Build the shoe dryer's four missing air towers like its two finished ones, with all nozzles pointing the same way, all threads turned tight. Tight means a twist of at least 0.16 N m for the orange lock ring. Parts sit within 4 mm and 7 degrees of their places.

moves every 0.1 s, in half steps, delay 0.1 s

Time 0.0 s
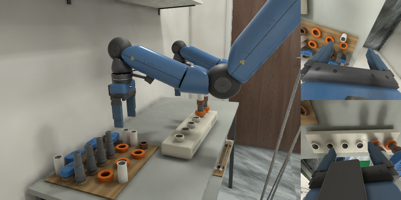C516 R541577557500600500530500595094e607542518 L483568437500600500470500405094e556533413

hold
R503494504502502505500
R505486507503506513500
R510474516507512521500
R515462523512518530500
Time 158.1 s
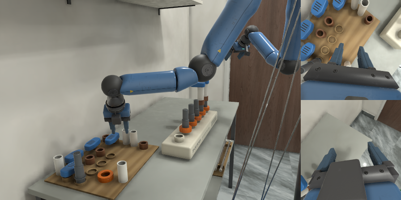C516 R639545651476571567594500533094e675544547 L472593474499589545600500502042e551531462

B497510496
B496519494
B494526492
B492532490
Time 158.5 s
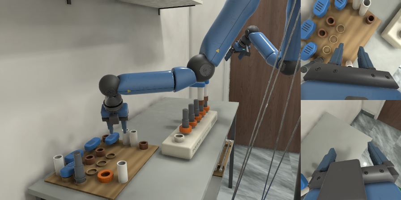C516 R639545649477571567595500532094e673544544 L470592474499590545600501502042e549531459

B491537488
B490540486
B490543485
B489545485
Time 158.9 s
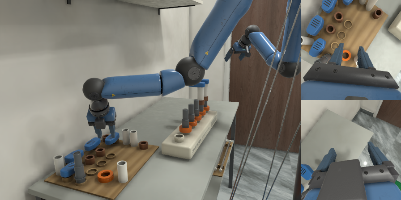C516 R635544634480571568596500529094e666544529 L460593466501589545600500498042e539531449

B489545485
B489544485
B490542486
B491539487
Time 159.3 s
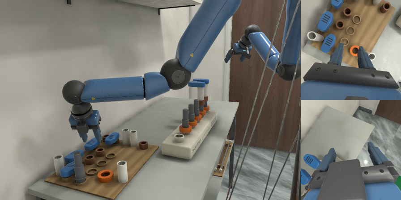C516 R629544616483571569597500524094e657544511 L446593457503589545600500493042e525531438

B492534489
B493529490
B495522492
B496515495
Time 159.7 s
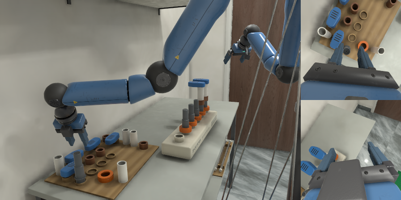C516 R625544604486571569598500521094e648544498 L437593451505589545599500489042e514531429

B498508498
hold
hold
hold
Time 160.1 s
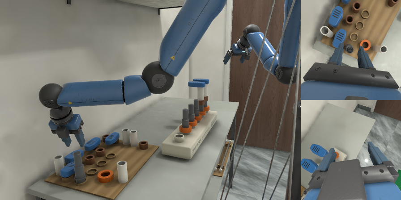C516 R624544602486571569598500520094e646544494 L435593450505589545599500489042e511531426

hold
hold
hold
hold
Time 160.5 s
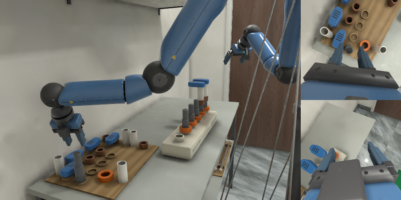C516 R625545602486571569598500520094e646544494 L435593450505589545599500489042e512531427

hold
hold
hold
L500514500
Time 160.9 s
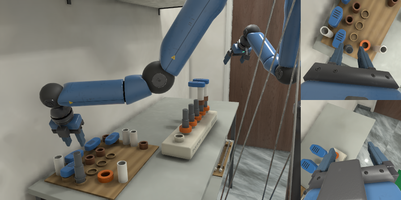C516 R624544602486571569598500520094e646544494 L435593450505589545599500489042e511531426

L499530497
L499546497
L499554497
L500550500
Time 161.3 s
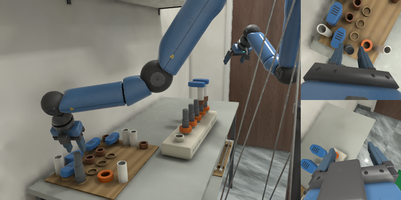C516 R624545602486571569598500520094e646544494 L435601450505589545599500489042e510530426

L500538500500500500500
L500520500
L500506500
hold
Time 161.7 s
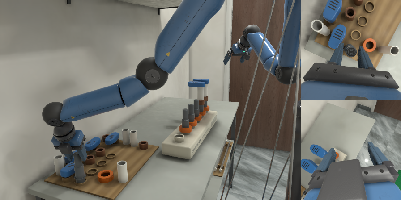C516 R624545602486571569598500520094e646544494 L435607450505589545599500489042e507528426

hold
L500500500500500500475
hold
hold
hold
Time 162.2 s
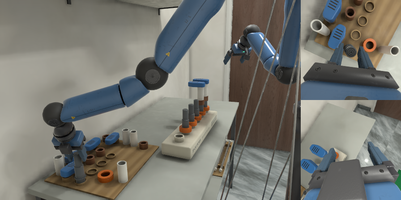C516 R624545602486571569598500520094e646544494 L435608450505589545599500489038e507528426

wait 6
L501498498
hold
L501500498
hold
hold
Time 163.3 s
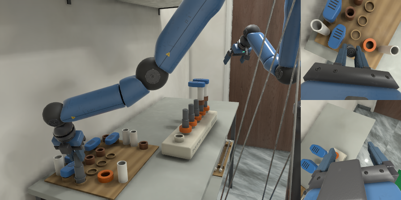C516 R624545602486571569598500520094e646544494 L435608450505589545599500489025e507528426

L500480500
L502458501
L513440506
L529430514
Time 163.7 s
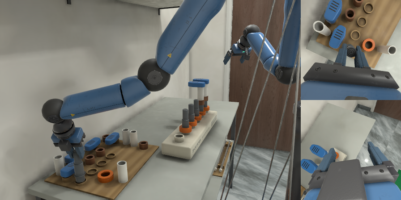C516 R624545602486571569598500520094e646544494 L435605450505589545599500489025e509529426

L555434529
L575446542
L589464551
L596476554
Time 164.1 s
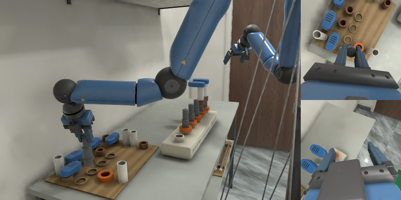C516 R624544602486571569598500520094e646544494 L443591454505589544599500489025e523537428

L598484555
L598488555
L599492553
L599492553
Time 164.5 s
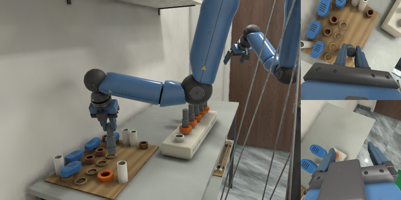C516 R624545602486571569598500520094e646544494 L464586465505590544599500489025e543542430

L599490553
L596488554
L596486554
L597486553
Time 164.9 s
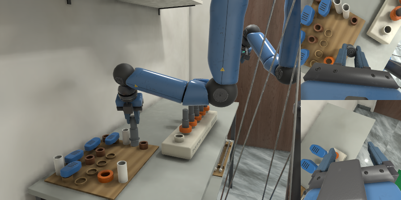C516 R624545602486571569598500520094e646544494 L486584477505589544599500489025e561544428

L597486553
L596488554
L596494554
L594502553
